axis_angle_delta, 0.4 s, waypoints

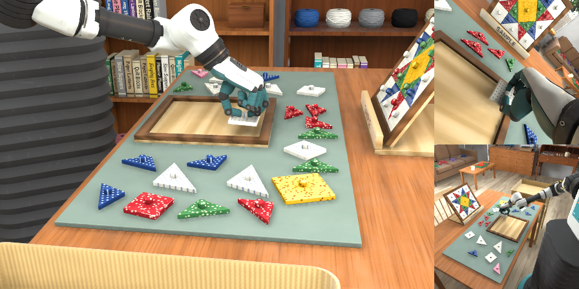R 371 -518 50, 0 0 -100, 90 -43 0, 3, tips 18 33 106, 18 57 108, 6 44 65, -10 42 58, -22 41 52. Base. Camera -15 -1432 414, 31 87 -39, 94 -34 -3

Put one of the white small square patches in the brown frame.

position: -0.1 -0.2 -2.2; rotation: 0.11 -0.04 0.99 0.5; gripper: 0.0; thumb: 0.0 0.1 -0.1; index: 0.1 -0.4 -0.2; middle: 0.0 0.0 0.0; ring: 0.0 0.0 0.0; little: 0.1 0.0 0.0
base: 0.0 0.0 0.0
